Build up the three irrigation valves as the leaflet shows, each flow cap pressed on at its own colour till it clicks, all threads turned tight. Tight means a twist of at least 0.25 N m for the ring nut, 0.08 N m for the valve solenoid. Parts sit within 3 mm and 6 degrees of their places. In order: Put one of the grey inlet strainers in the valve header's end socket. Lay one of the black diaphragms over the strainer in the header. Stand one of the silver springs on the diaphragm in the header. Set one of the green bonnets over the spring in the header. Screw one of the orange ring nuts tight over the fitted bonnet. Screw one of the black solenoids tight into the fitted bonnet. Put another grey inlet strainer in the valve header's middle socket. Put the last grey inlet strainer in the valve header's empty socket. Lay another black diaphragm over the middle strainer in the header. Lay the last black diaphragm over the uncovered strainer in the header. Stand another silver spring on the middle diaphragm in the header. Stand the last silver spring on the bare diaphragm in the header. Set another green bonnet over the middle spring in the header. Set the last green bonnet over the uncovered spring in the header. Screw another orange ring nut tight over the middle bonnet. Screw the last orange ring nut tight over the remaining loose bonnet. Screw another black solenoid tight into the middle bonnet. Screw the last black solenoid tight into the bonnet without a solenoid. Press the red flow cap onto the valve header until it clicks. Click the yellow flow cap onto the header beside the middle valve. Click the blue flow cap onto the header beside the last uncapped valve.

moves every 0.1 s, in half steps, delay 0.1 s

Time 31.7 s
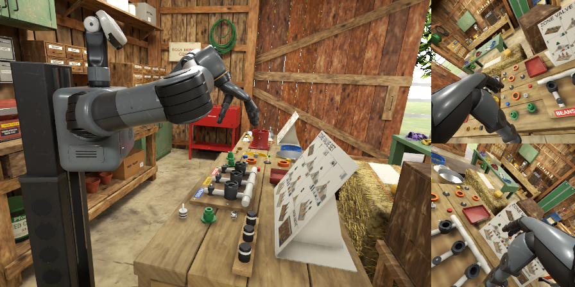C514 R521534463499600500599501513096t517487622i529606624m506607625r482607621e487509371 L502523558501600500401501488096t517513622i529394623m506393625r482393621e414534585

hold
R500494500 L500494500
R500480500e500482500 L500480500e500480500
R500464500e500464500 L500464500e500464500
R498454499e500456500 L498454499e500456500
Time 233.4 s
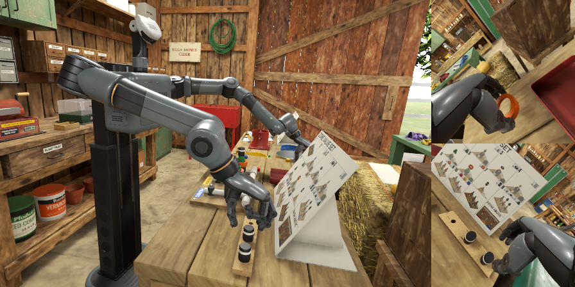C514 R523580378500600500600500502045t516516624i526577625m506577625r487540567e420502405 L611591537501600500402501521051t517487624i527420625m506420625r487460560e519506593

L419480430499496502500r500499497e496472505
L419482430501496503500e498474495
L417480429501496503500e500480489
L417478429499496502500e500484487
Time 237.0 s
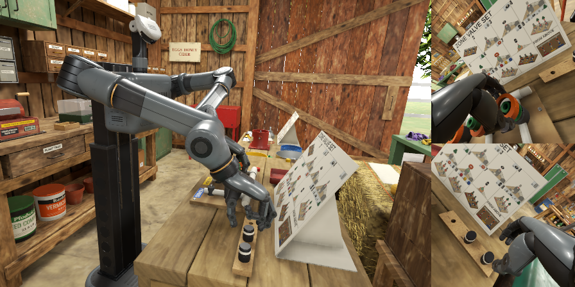C514 R523580378500600500600500502045t516516624i526577625m506577625r487540567e420503405 L518579458501600501400501502051t517488624i527420625m506420625r486458556e511499543

L498510499
L497510501t502484498
L499510502
L500510500
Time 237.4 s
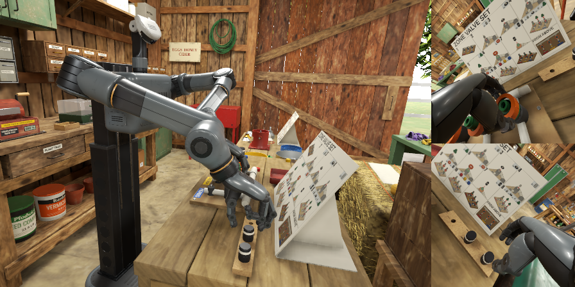C514 R523580378500600500600500502045t516516624i526577625m506577625r487540567e420503405 L518582458501600501400501502051t517488624i527420625m506420625r486458556e511500542

L500510500
L500510500e499502497
L500510500e498500495
L500510500e499502497
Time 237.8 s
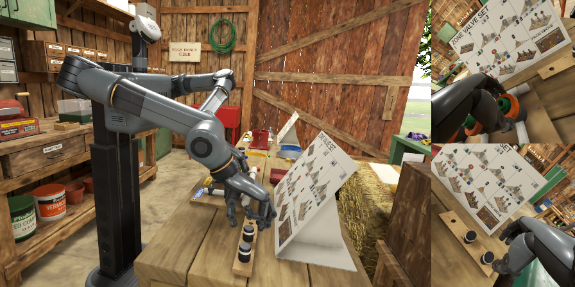C514 R523580378500600500600500502045t516516624i526577625m506577625r487540567e420502405 L518584458501600501400501502051t517488624i527420625m506420624r486458556e511501541

L500510500e499504497
L500510500
R500500500 L500500500
hold
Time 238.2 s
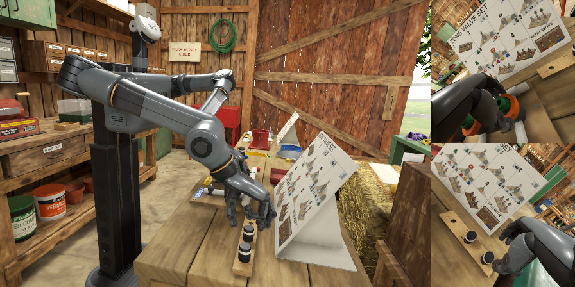C514 R523580379500600500600500502045t516516624i526577625m506577625r487540567e420503405 L518585458501600501400501502051t517488624i527420625m506420624r486458556e511502541

L500500500
hold
hold
hold
L500500500500546500500
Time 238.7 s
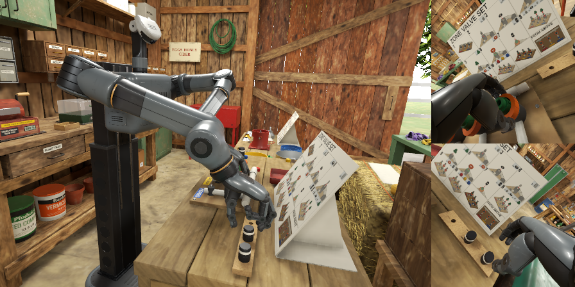C514 R523580378500600500600500502045t516516624i526577625m506577625r487540567e420503405 L518585458501600501400501502051t517488624i527420625m506420624r486458556e511502541

L499502502502592501500
L499502504501606503500e530480577
L497502503501600503500
L497500501499562502500
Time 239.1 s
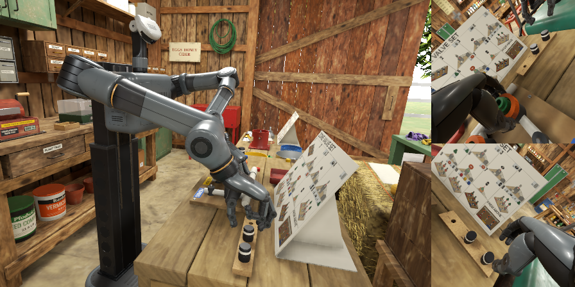C514 R523580379500600500600500502045t516516624i526577625m506577625r487540567e420503405 L519585458502600501427500568051t518487624i527419625m506420624r486458556e517498556

L497500501499520502500
hold
hold
L505502493499500504500t500488499i500507500m500507499e498496495
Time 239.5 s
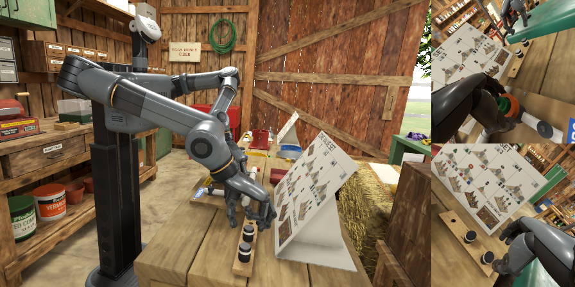C514 R523580378500600500600500502045t516516624i526577625m506577625r487540567e420503405 L519585458501600501433500575051t518487624i527419625m506420624r486458556e517498558

L514504486t500496500i500502500m500502500
L532504493497500501500t500499500i500498500m500498500
L553504500t501498500i500495500m500496500
L563504491t500495500i500495500m500495500
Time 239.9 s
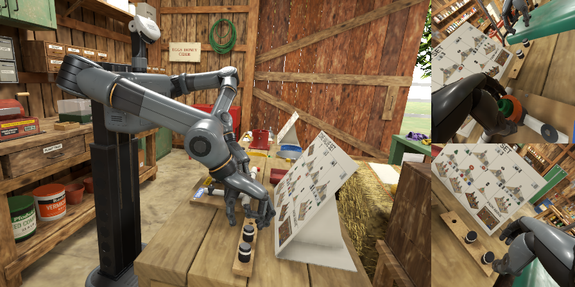C514 R523580379500600500600500502045t516516624i526577625m506577625r487540567e420503405 L524585458500600500434500575062t517499623i527419625m506420624r486458556e517498558

L555504471t501493500i500496500m500496500
L530504451t504495500i501494500m500494500r500501502
L505502440t506496501m500494500r500501505e484510450
R495500496 L474500442t508497501r500500506e481506446
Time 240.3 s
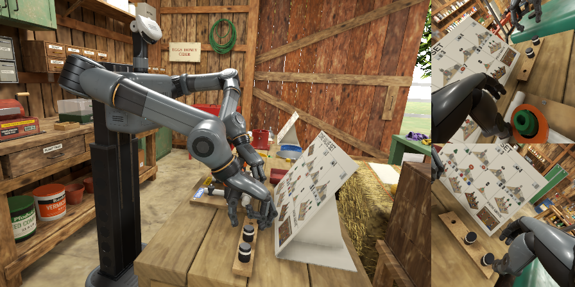C514 R524580379499600500600501503045t516516624i526577625m506577625r487540567e420503405 L533586450499600500434500575063t510493622i527413625m506414624r487459558e516500552

L451500453t510499501i500499500r500501506
R494498500 L436502477t511506501r500501505
L436504507t508513501r500501504
R501496504 L454504534t503515500
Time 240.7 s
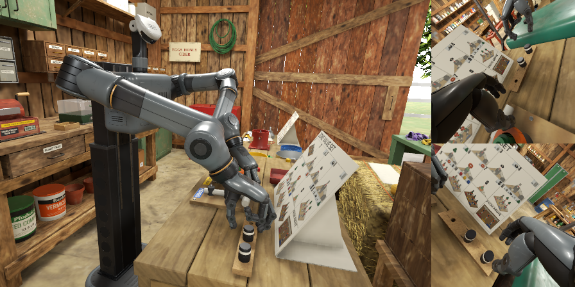C514 R522580377500600500600500502045t516516624i526577625m506577625r487540567e420503405 L521586444499600500434499576059t523487624i527412625m506412624r487460565e514500546

R506496506 L475502551t498512500
L499502555t496505500r500500501e513482541
R504500501 L518502551t495502500e512484543
L536500536t494498500
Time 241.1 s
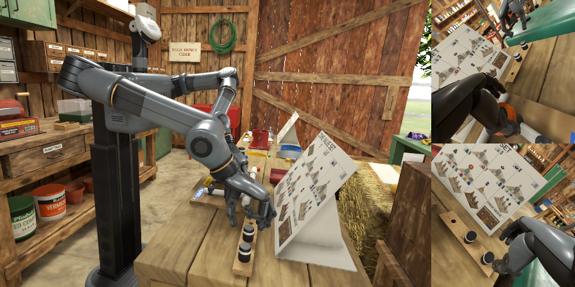C514 R523580379500600500600500502045t516516624i526577625m506577625r487540567e420503405 L520586455500600499434500575071t521500624i527412625m506412624r487460567e517498555

R498500499 L549500518t494497499
R498500499 L551500493t495495500
R499502497 L549500471t497493500
L530498451t500491500
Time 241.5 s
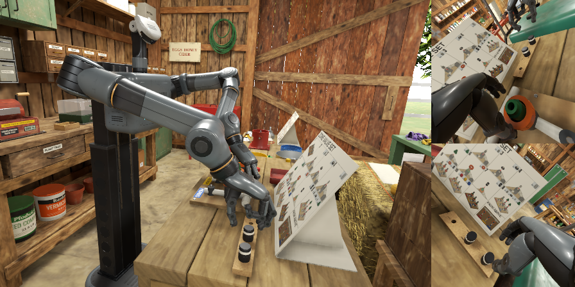C514 R523580379500600500600500503045t516516624i526577625m506577625r487540567e420503405 L530586456500600500434500575073t512501623i527412625m506412624r487460567e517499557

L507498441t504490501e483506447
R497502497 L477498441t507491501
R494500498 L453498453t509496501
L436500477t509503501
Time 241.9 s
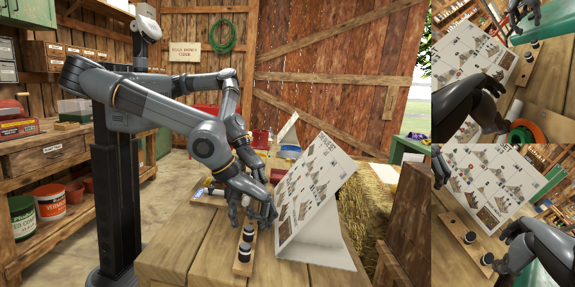C514 R524580378499600500600500503045t516516624i526577625m506577625r487540567e420502405 L529586445499600500434500575053t512482623i527412625m506412624r487460567e514500547

R496496501 L435502504t509511501
R501496504 L450504533t505516501
L473504550t501516500e512488532
R506498506 L498504557t497513499e513482541
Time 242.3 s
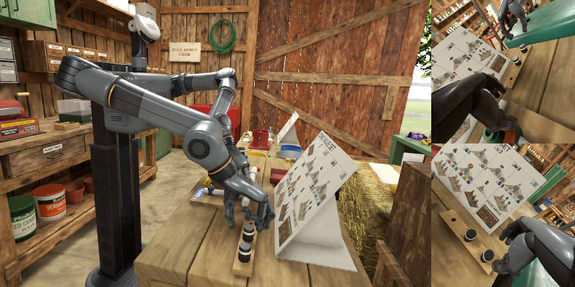C514 R523580378500600500600500502045t516516624i526577625m506577625r487540567e420503405 L518586451500600499434500575066t523494624i527412625m506412624r487460567e515499550

L520502552t496509499e514490543
L538500537t495504500e510494536
L549500518t495501500
R497500497 L550500492t496498500
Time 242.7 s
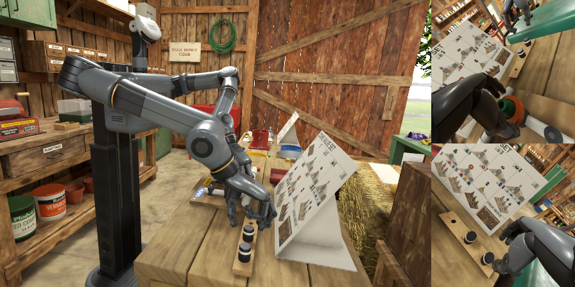C514 R523580379500600500600500503045t516516624i526577625m506577625r487540567e420503405 L526587457500600500434500575075t517503623i527412625m506412624r487460567e517498558

L544500471t497495500
L528498453t499492501
R501502498 L506498443t503491501
R497502497 L476498442t507492501e482504451
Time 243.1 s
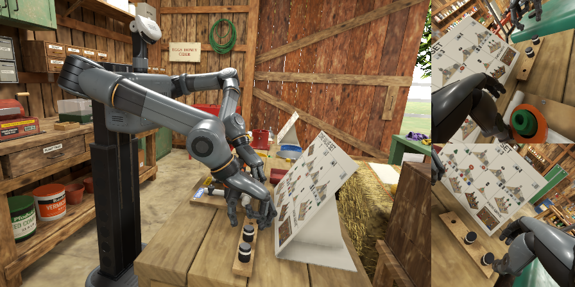C514 R524580379500600500600500503045t516516624i526577625m506577625r487540567e420503405 L533587451500600500434500575069t508498623i527412625m506412624r487460567e516500552

L450500450t510494501
R492498497 L433502474
L431504503t510510501
R499496504 L447506534t506515501
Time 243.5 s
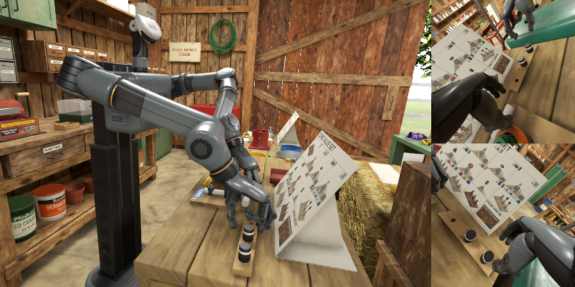C514 R522580377500600501600500502045t516516624i526577625m506577625r487540567e420503405 L522586443499600500434500575054t520483623i527412625m506412624r487460567e513500546

R504496508 L470504553t502516500
R507498509 L498502559t498512499e515486542
R507500505 L519502554t497508499
L536502536t496504499
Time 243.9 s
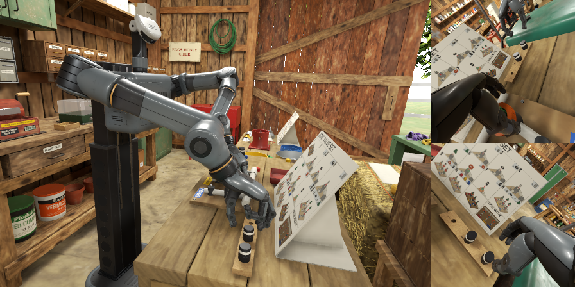C514 R523580379500600500600500502045t516516624i526577625m506577625r487540567e420503405 L520587455500600499434501575072t523500623i527412625m506412624r487460567e516498555

L546502519t495500500
R497500497 L549500494t495497500
L546500472t495494500
L528500453t498492500e486502457
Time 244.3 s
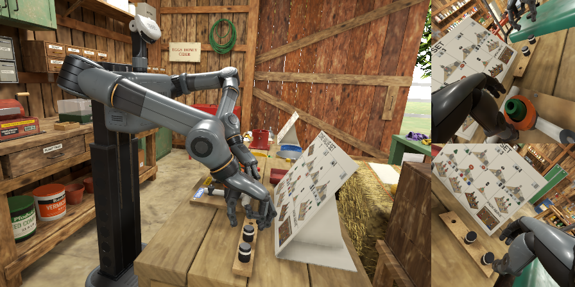C514 R523580379500600500600500503045t516516624i526577625m506577625r487540567e420503405 L530587456500600500434500575074t513502623i527412625m506412624r487460567e517499556

L505496438t502491501e481504446
R496502494 L480482433t506493501e479504446
L454470439t509495501e478494454
L431474467t510502501e484486473
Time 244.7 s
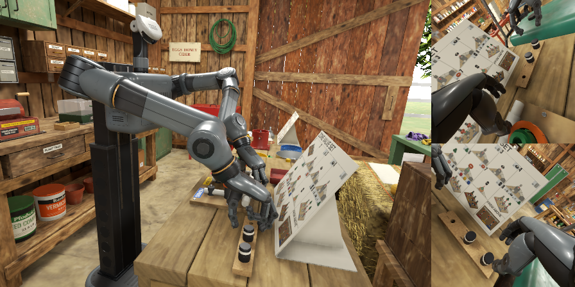C514 R524580378499600500600501503045t516516624i526577625m506577625r487540567e420503405 L529584443499600500434499575060t514489623i527412625m506412624r487460567e513498546

L428490504t506505500e495486496
R502498505 L440506538t501504500
L458516557t499503500
R505500504 L490516569t498502500
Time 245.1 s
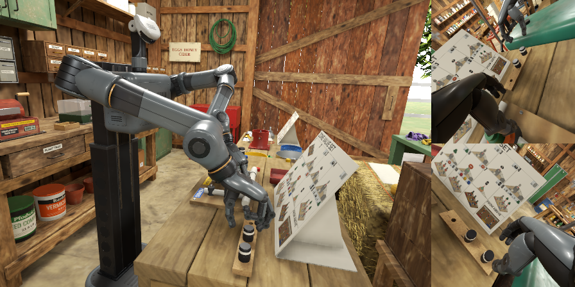C514 R523580378500600500600500502045t516516624i526577625m506577625r487540567e420503405 L515585451500600499434501575066t518494623i527412625m506412624r487460567e514496549

L515512569e518492556
L514506543
hold
R499500497
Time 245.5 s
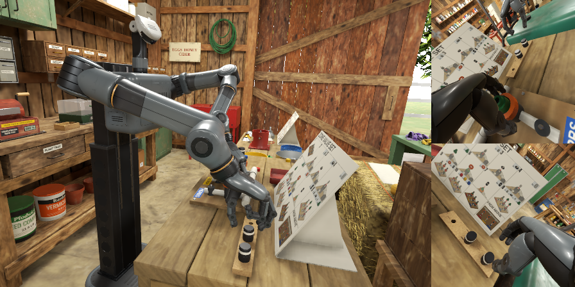C514 R523580379500600500600500502045t516516624i526577625m506577625r487540567e420503405 L518586459500600499434501575066t517495623i527412625m506412624r487460567e517495557

L499500497502500501500
hold
hold
L512502491
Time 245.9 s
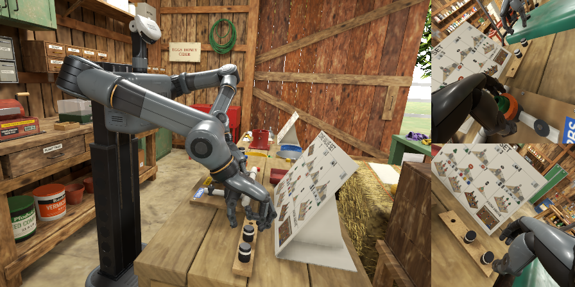C514 R523580378500600500600500502045t516516624i526577625m506577625r487540567e420503405 L518586458500600500434500575066t517495623i527412625m506412624r487460567e516495557

L525504484
L539504493
L550502503
L555500495t499493501
